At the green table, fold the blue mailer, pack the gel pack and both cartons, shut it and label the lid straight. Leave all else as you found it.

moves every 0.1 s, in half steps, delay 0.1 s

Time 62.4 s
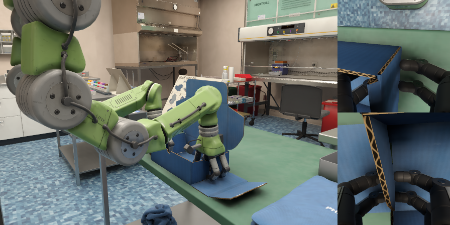C514 R532600440508600505448500586000t518492629i518507629m482505629r482491630e472549385 L491599482514596478448526581015t519515626i518484627m482484627r482515625e416554459

hold
hold
Li500511493
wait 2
Rt500507496i500489494m500489493r500513493 Lt500499500i500508495m500509495r500493499
Rt500501500i500498500m500499500r500502500 Lt500500501i500506496m500507496r500495500
Rt500499500i500501500m500501500r500499500 Lt500501501i500505497m500506497r500496501
Rt500498500i500502500m500501500r500498500 Lt500502501i500504498m500505497r500497501
Rt500497501i500502501m500502500r500498500 Li500503498m500504498r500497500
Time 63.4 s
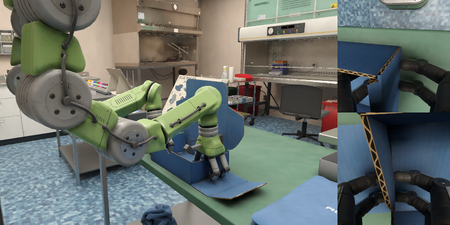C514 R532601440508600505448500586000t518492628i518507628m482506629r482490630e472549385 L491599482515596478448526581016t519516627i518484628m482484628r482516626e416554459

Rt500496501i500503501m500503500r500497500 Lt500502500m500503498
Rt500491503i500509503m500509501r500494500 Li500502498
Rt500490504i500511504 Lm500503499r500498499
Rt500489505i500513505m500506501r500495501 Lt500501501i500502499m500503499
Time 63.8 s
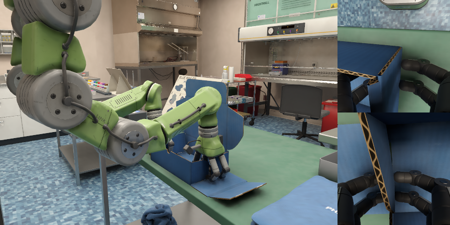C514 R532601440507600505448500586003t518490627i518508627m482510629r482487630e472550385 L491599482515596478448527581018t519518627i518484627m482484627r482516627e416554459

Rt500490505i500512505m500503501r500499501
R498502496498500503500t500491506i500511506
R497486498493496510500i500510505 Lm500502499
R498464496492496511500i500508505
